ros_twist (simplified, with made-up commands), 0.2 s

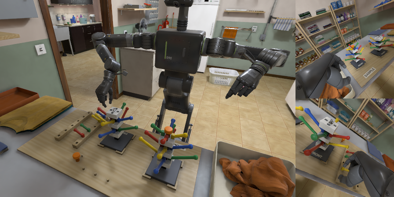R 431 -284 145, 0 7 -100, 100 -9 0, 15, tips 15 25 124, 15 68 125, 6 43 74, -10 40 66, -22 39 59. L 360 325 313, 15 -39 -91, -93 26 -26, 18, tips 15 -24 124, 16 -70 125, 6 -44 74, -10 -40 66, -22 -39 60. Base. Camera 1063 235 644, -80 -34 -50, -40 92 2

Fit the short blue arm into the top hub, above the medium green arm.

right_twist: {linear: {x: 0.024, y: -0.115, z: -0.144}, angular: {x: 0.10, y: 0.00, z: 0.02}}
right_gripper: {position: 0.010}
right_thumb: {thumb_x: 0.001, thumb_y: 0.005, thumb_z: 0.004}
right_index: {index_x: 0.001, index_y: -0.005, index_z: 0.004}
right_middle: {middle_x: 0.000, middle_y: 0.001, middle_z: -0.002}
right_ring: {ring_x: 0.000, ring_y: 0.000, ring_z: -0.003}
right_little: {little_x: 0.000, little_y: 0.000, little_z: 0.000}
left_twist: {linear: {x: 0.000, y: 0.000, z: 0.000}, angular: {x: 0.00, y: 0.00, z: 0.00}}
left_gripper: {position: 0.018}
left_thumb: {thumb_x: 0.000, thumb_y: 0.000, thumb_z: 0.000}
left_index: {index_x: 0.000, index_y: 0.000, index_z: 0.000}
left_middle: {middle_x: 0.000, middle_y: 0.000, middle_z: 0.000}
left_ring: {ring_x: 0.000, ring_y: 0.000, ring_z: 0.000}
left_little: {little_x: 0.000, little_y: 0.000, little_z: 0.000}
cmd_vel: {linear: {x: 0.000, y: 0.000}, angular: {z: 0.00}}
